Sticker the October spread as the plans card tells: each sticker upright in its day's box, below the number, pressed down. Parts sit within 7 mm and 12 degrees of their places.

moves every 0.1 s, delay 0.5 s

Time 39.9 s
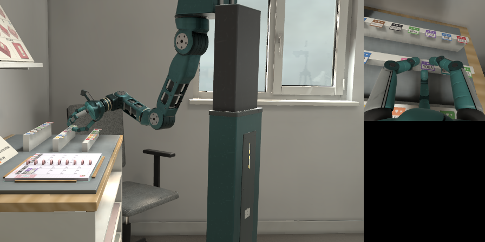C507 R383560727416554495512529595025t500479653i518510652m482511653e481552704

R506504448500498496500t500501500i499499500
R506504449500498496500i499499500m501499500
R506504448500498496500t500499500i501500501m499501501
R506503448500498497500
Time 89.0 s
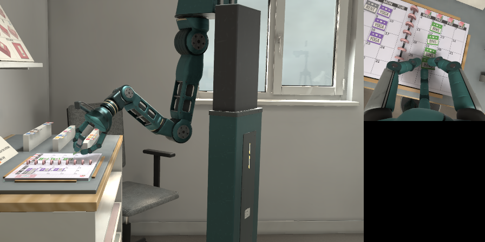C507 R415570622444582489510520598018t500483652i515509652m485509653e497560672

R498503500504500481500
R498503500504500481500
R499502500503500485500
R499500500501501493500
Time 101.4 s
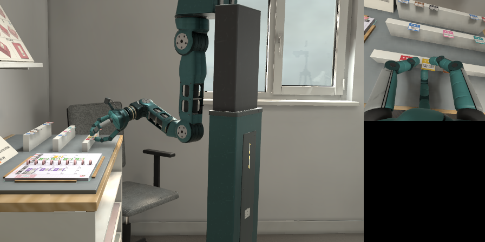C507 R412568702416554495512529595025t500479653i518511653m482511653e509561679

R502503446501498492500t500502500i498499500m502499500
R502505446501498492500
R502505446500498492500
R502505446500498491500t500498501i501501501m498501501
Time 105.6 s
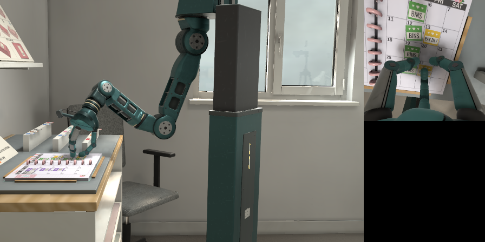C507 R409575632473596498525509596023t500479653i518511652m485509651e481556669

R462488531499500514500
R462488530499500514500
R463488531499501515500
R463487531499501515500
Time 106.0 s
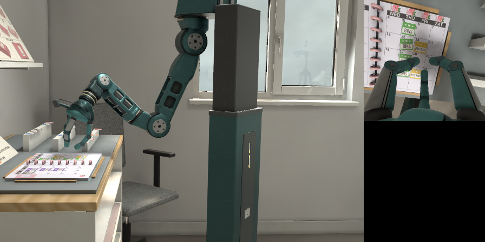C507 R400566640461592497524513596027t500479653i518511652m480512653e477555671

R463487530499500515500
R464489529499500514500
R471495524499500512500
R478501518499500510500
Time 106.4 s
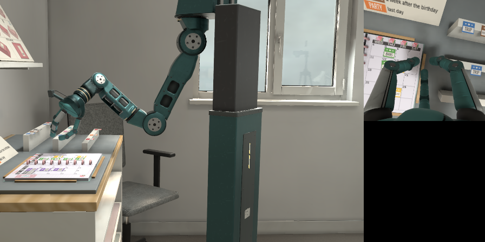C507 R383560653443582496521519596025t500479653i518511652m482510653e474554677

R486510512
R492516507500501502500
R497512503
hold
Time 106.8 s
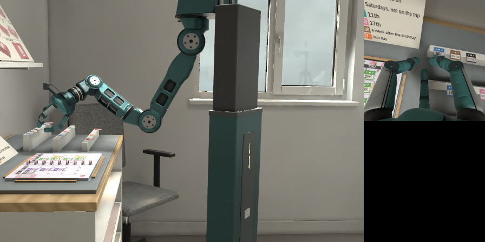C507 R367555666427568495517525595025t500479653i518511652m482510653e470552682

hold
hold
R499505499
R497509499
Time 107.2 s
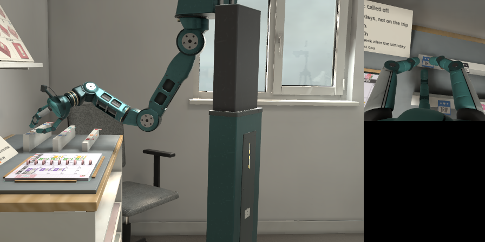C507 R361559671423563495516527595025t500479653i518511652m482510653e470552683

R496510499500499501500
R496507499500499502500
R497505500499500505500
R497502500499500507500
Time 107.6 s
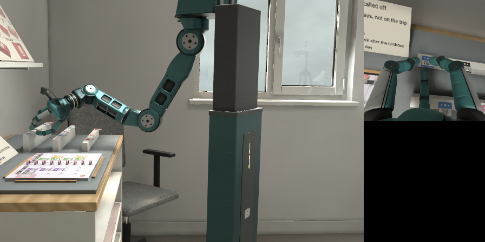C507 R361560671422563495516526595025t500479653i518511652m482510653e470552683

R498499500500500507500
R500496500500500505500
R501493500
R500489500500500501500
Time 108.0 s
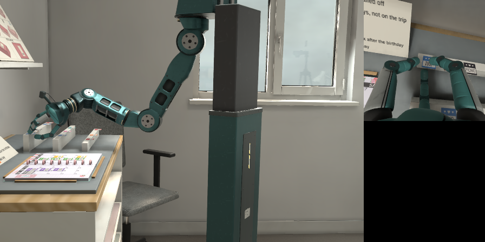C507 R359564670420560494514527595025t500479653i518511652m482510653e471552683

R500479499
R504473496t500503500i498499500m503498500
R515478487500500496500t500503499i497498499m504498498
R526489477501499493500
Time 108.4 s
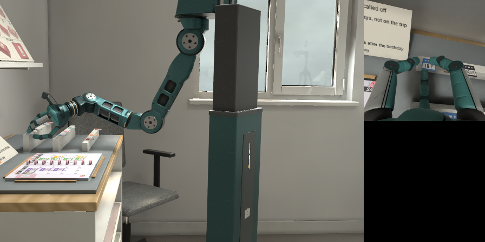C507 R359562670416554494512529595025t500479653i518511652m482511653e473553683

R533501471501498491500i499500500m501500500
R536508469501498491500t500501500i498499500m502499500
R536511469501498491500t500501500
R536511469501498491500i499499499
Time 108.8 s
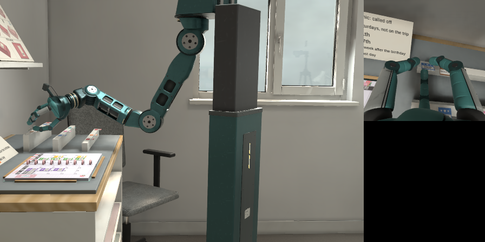C507 R362553668417556494512528595021t500481652i517510652m484509652e472553682

R536511469501498491500i499500500m500500501
R536512469501498491500i498499500m501499500
R535512469501498491500i499500500m501500500
R535511469501498491500t500500501i501501501m498501501
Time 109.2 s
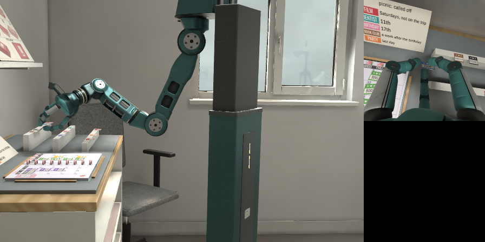C507 R377555655425566493513525596017t500483652i515509652m486508652e479556678

R530512474501498491500m498501501
R523513479501498492500
R515516486
R509517492
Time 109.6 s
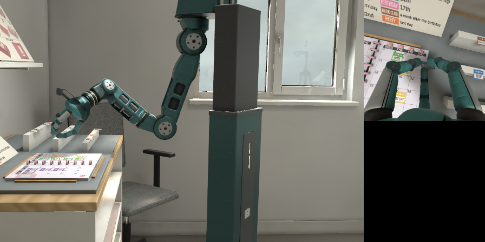C507 R392561641435575492514522597015t500483652i513508652m487507652e486558674

R505511496
hold
hold
hold
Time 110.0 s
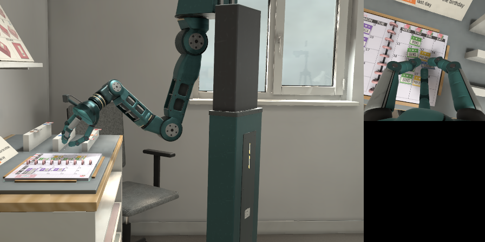C507 R403567631443582492514519597017t500483653i515509653m486508653e490559672

hold
R500505501501500492500
R500510501502500483500
R500511500503500480500
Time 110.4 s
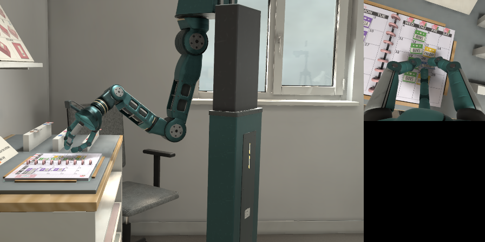C507 R404569630443582492514519597017t500483653i515509653m486508653e493559672

R501509500503500481500
R500506500503501481500
R499503500503500481500
R498502500503500481500
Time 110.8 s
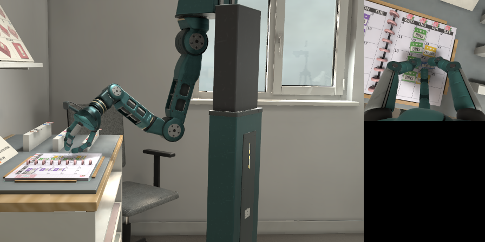C507 R405572631453588493516516597017t500483653i515509653m486508653e487558671

R497501499503500483500t500498500i502501500m498501500
R494498499501501496500t500496500i503502500m497502500
R492495500498502509500m497502500
R490496501498504516500
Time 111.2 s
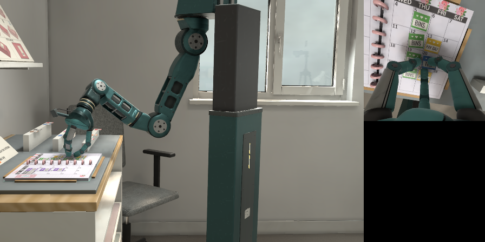C507 R405575631480598497519507598017t500483653i515509653m485508653e475553667

R488499502498505516500
R491505502499503510500
R495509501500502504500
R498508501500501501500
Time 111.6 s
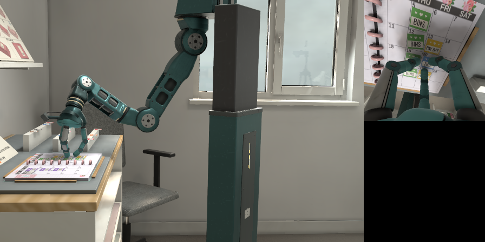C507 R403575630488599498521505598024t500480653i517510653m483510653e469550666

hold
Rm496502502
Rm495503503
R499502501m494504504
